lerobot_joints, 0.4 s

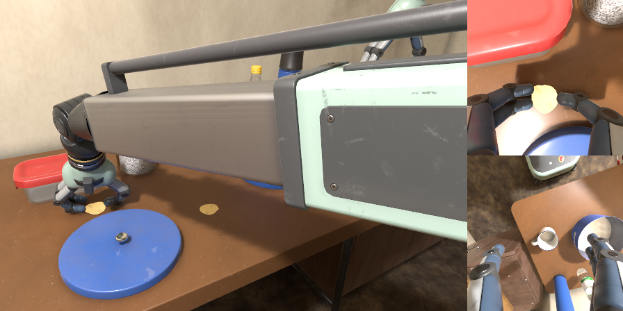R joints 6 102 142 0 -102 -81, 597 -224 266, 0 0 -100, 25 97 0, 126, tips 0 -75 146, 12 74 147, -12 74 147. L joints 21 76 266 9 -56 52, 765 403 3, 37 -1 -93, -22 -97 -8, 32, tips 0 25 129, 12 -23 130, -12 -25 130. Torso joints 624. Camera 163 433 412, 76 -46 -46, -50 -87 4
{"right_j1.pos": 5.6, "right_j2.pos": 102.0, "right_j3.pos": 142.5, "right_j4.pos": 0.0, "right_j5.pos": -102.2, "right_j6.pos": -80.9, "right_grip.pos": 100, "right_thumb_x.pos": 0.0, "right_thumb_y.pos": -74.9, "right_thumb_z.pos": 145.6, "right_index_x.pos": 11.5, "right_index_y.pos": 73.6, "right_index_z.pos": 146.7, "right_middle_x.pos": -11.5, "right_middle_y.pos": 73.6, "right_middle_z.pos": 146.7, "left_j1.pos": 20.5, "left_j2.pos": 76.2, "left_j3.pos": 266.1, "left_j4.pos": 9.4, "left_j5.pos": -56.1, "left_j6.pos": 52.0, "left_grip.pos": 25, "left_thumb_x.pos": 0.0, "left_thumb_y.pos": 24.8, "left_thumb_z.pos": 128.9, "left_index_x.pos": 11.5, "left_index_y.pos": -23.3, "left_index_z.pos": 130.1, "left_middle_x.pos": -11.5, "left_middle_y.pos": -24.7, "left_middle_z.pos": 130.0, "t1.pos": 624.0}

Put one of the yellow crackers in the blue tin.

{"right_j1.pos": 5.6, "right_j2.pos": 102.0, "right_j3.pos": 142.6, "right_j4.pos": 0.0, "right_j5.pos": -102.2, "right_j6.pos": -80.9, "right_grip.pos": 100, "right_thumb_x.pos": 0.0, "right_thumb_y.pos": -74.9, "right_thumb_z.pos": 145.6, "right_index_x.pos": 11.5, "right_index_y.pos": 73.6, "right_index_z.pos": 146.8, "right_middle_x.pos": -11.5, "right_middle_y.pos": 73.6, "right_middle_z.pos": 146.7, "left_j1.pos": 17.1, "left_j2.pos": 76.8, "left_j3.pos": 262.0, "left_j4.pos": 5.7, "left_j5.pos": -62.1, "left_j6.pos": 57.4, "left_grip.pos": 12, "left_thumb_x.pos": 0.0, "left_thumb_y.pos": 19.8, "left_thumb_z.pos": 127.9, "left_index_x.pos": 11.5, "left_index_y.pos": -20.3, "left_index_z.pos": 129.1, "left_middle_x.pos": -11.5, "left_middle_y.pos": -20.7, "left_middle_z.pos": 129.0, "t1.pos": 623.9}
